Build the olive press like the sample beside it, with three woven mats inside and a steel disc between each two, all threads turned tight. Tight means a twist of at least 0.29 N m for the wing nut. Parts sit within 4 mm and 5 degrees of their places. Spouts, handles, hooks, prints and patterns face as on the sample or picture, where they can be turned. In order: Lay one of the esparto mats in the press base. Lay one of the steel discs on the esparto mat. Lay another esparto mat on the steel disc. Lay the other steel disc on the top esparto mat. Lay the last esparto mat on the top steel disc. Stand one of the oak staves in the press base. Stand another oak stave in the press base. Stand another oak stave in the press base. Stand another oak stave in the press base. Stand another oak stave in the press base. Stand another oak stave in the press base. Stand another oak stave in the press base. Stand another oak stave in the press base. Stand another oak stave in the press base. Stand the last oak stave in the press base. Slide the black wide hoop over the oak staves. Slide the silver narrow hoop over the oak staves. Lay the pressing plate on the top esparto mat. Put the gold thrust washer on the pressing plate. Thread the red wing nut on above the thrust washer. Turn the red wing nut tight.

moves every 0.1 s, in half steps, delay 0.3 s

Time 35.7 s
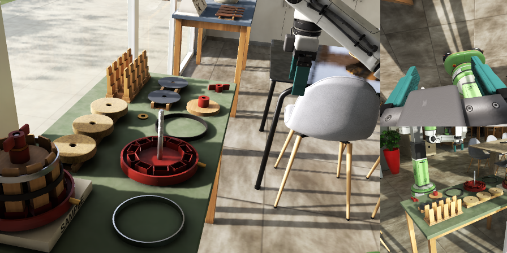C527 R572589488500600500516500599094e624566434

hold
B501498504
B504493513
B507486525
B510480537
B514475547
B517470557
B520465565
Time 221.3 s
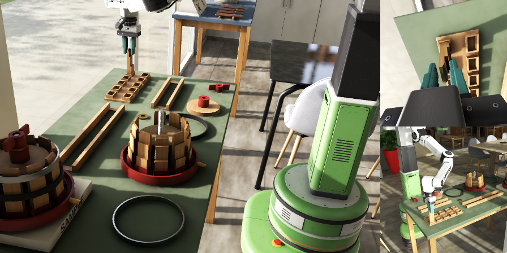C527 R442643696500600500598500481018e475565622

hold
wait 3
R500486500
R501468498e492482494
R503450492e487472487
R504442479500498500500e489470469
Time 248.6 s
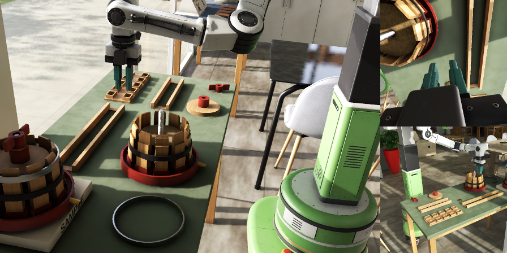C527 R463618526500600500400500509022e545567520

B477535543
B478533541
B480530537
B483526532
B487521526
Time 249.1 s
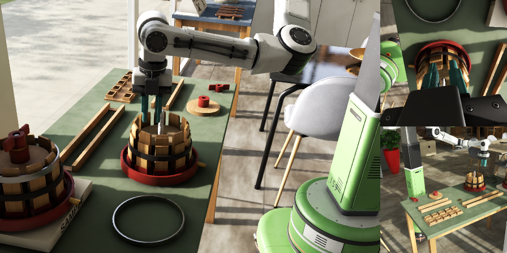C527 R489618478500600500400500492022e571567485

B490516519
B494510512
hold
hold
hold
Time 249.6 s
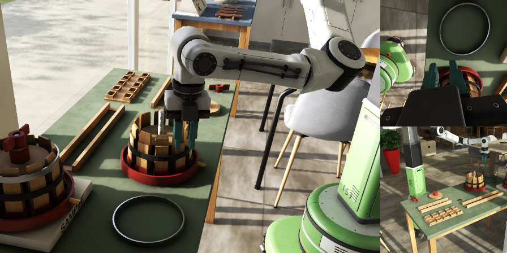C527 R506618453500600500401500484022e587567468

hold
R500512500
R500530500
R502558501
R504584501
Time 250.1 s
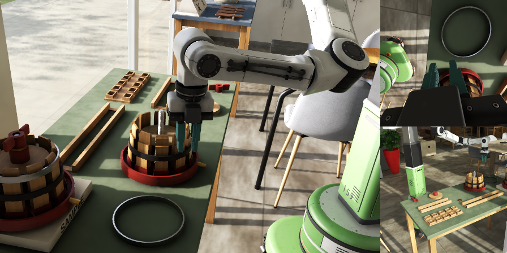C527 R506619453500600500401500483022e588568468

R504606501e501542524
R503616499e497542527
R503612499e492540526
R503598499e491534525
R503568499
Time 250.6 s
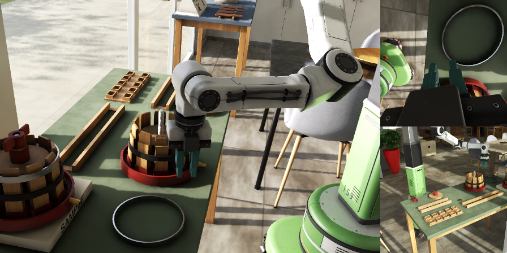C527 R507641453500600500401500483022e587577473

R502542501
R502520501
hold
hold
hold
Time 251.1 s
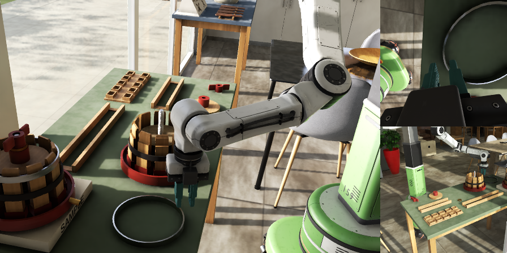C527 R507658453500600500401500483022e585583477

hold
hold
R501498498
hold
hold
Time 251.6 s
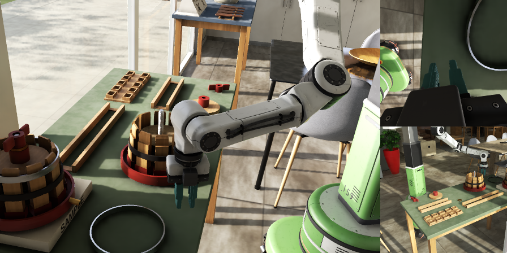C527 R508658453500600500401500483022e585583477

hold
R491498496500496500500
R478496490500488500500
R457496481500478500500
R441496473500470500500
R431498466500466500500
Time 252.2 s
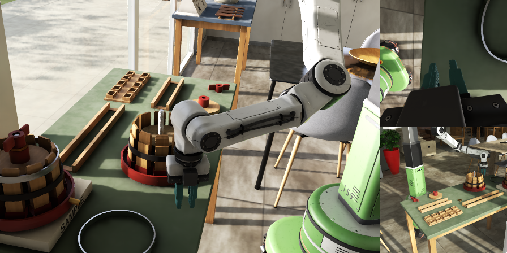C527 R506658452500600500402500481022e583582477

R433502468500466500500
R449502476499472502500
R468502486499482502500
R486500493
hold
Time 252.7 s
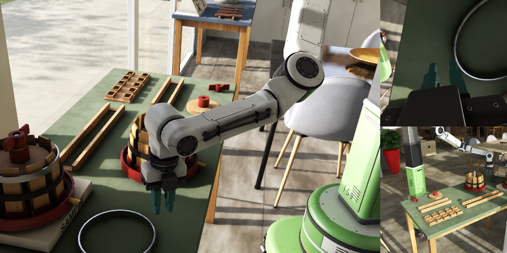C527 R491658445500600501410501456022e563578477

hold
hold
hold
hold
R502502501
hold
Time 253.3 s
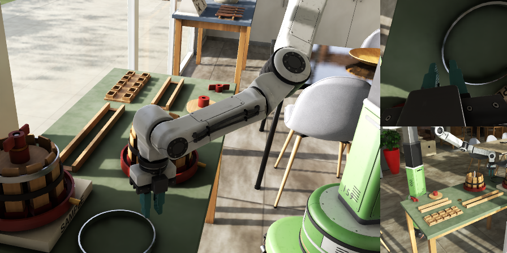C527 R488658444500600500413500451022e561577478

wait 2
R500510500
R501524503
R499538504e485504509
R497544505e479504510
R499538502
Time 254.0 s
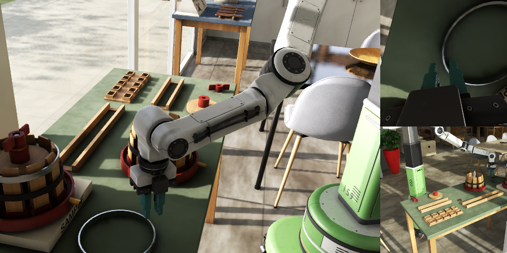C527 R488660444500600500413500451022e560578478

R501530503
R500514500
hold
hold
R500500500500500500478
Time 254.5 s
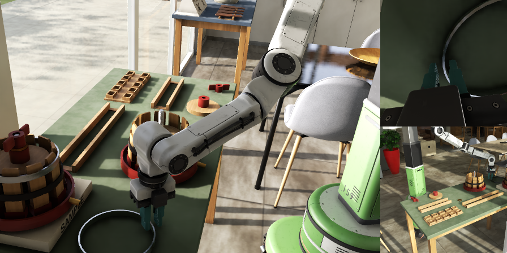C527 R488669445500600500413500451022e556579481

hold
hold
hold
hold
hold
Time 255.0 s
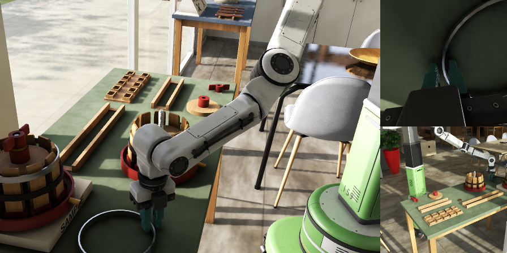C527 R488669444500600500413500451011e556579481

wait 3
R500498500
hold
hold
R498486499
R497472501
R499450502499502502500
R502430504499508502500
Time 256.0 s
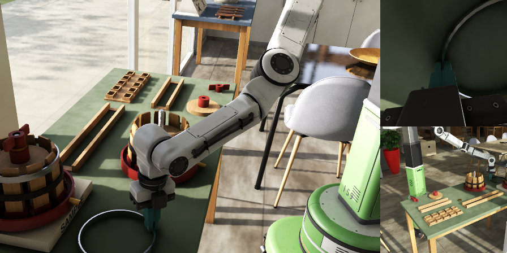C527 R488669445500600500413500451004e556579481

R505404511499524502500
R506386523500540500500e548472467
R509380537500552500500e549466465
R512382551501560503500e547466469
R518392567501562503500e545472475
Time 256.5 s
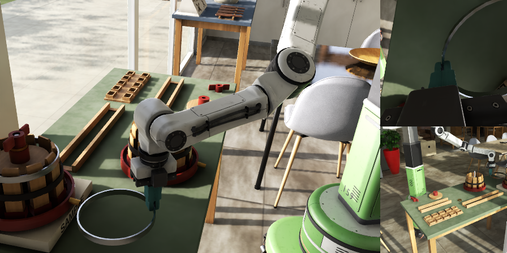C527 R488649447500600500406500466004e566575475

R521402581502562501500e540474479
R527422597500562500500e533484486
R529440608502564501500e530490491
R532462619502564501500e524498497
R532482622502562501500e516506501
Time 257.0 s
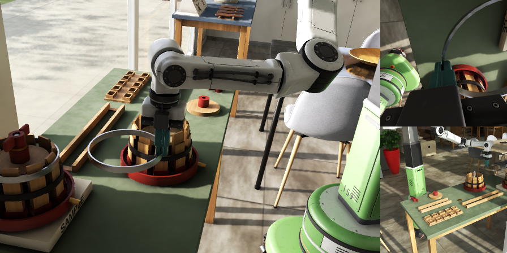C527 R493622465499600499402499520004e577568468

R529498615502558501500e508512506
R527508601503550502500e504514508
R518510574503536502500
R510508547502524501500
R505504522
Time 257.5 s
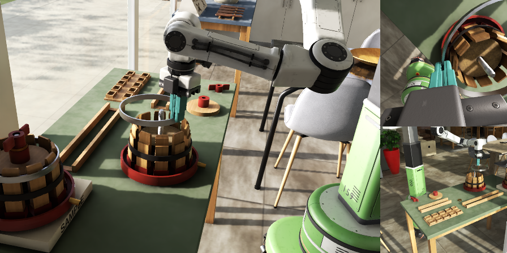C527 R501618494498600500425499567004e580569469

hold
hold
hold
R499512502502500501500
R499526502
R500542500
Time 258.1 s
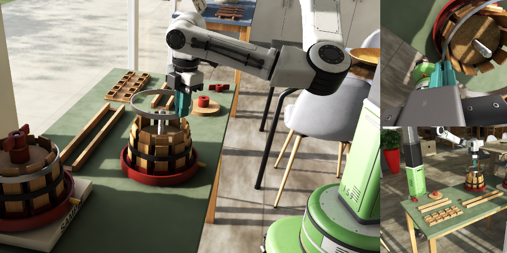C527 R503620500499600501433498574004e580570469

R500548500502500501500
R500544500
R499532502
R500520500
R502516501
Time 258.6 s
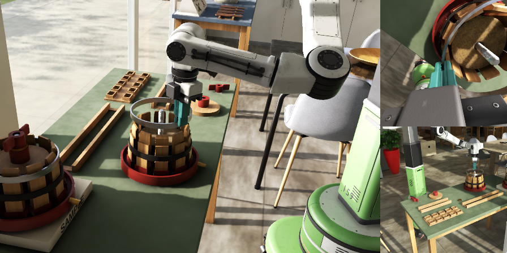C527 R503629500499600501433498574004e581575472

R500508500
hold
hold
hold
R500498500500500500510
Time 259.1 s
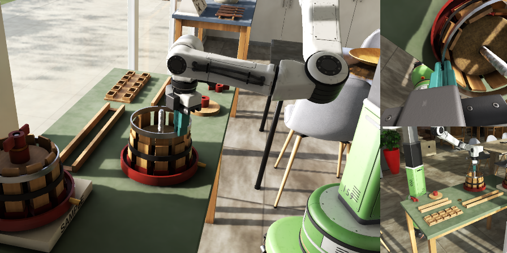C527 R502634500499600501433498574004e582577473

R500498500500500500506
hold
hold
hold
hold
R502494501e501492496
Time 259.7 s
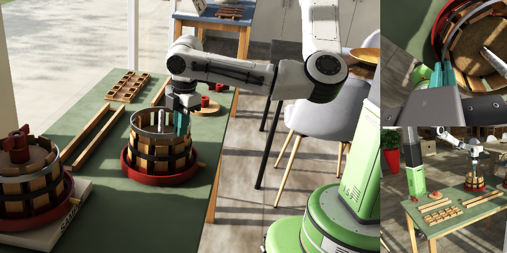C527 R502634500499600501433498574009e582577473

R504484498
R513468492
R526456486
R533458483
R532472485
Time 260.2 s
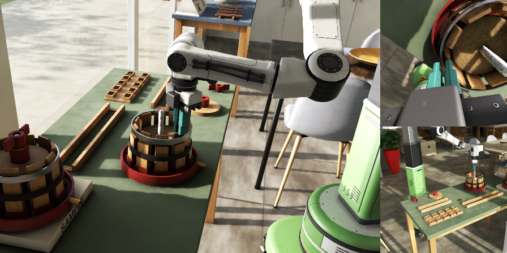C527 R503631500499600501433498574009e583575472

R522486493
R512496496
hold
hold
hold
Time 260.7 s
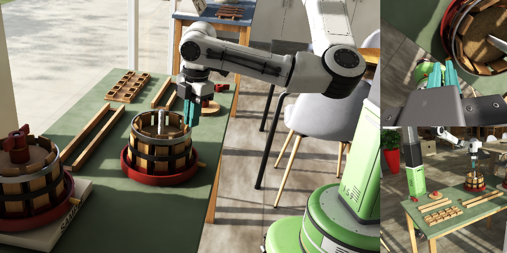C527 R510624497498600501433498574009e589572470

R494494508500492500540
R486488517500484500540
R474478533500470500540
R463474550500456500540e438496500
R450476565498442499540e416484497
R442482574498434499540e403478501
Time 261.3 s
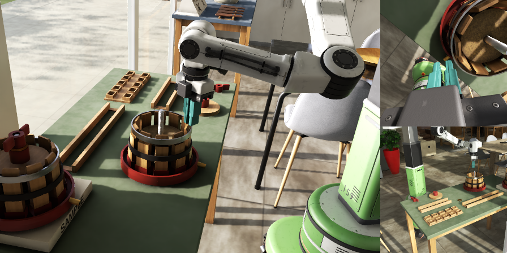C527 R508623499498600501427498568009e585574471

R440498580501432498540e402496517
R441512578501430498540e407500525
R442528577500430500540e418516537
R444538571500432500536e430530547
R451546563500438500500
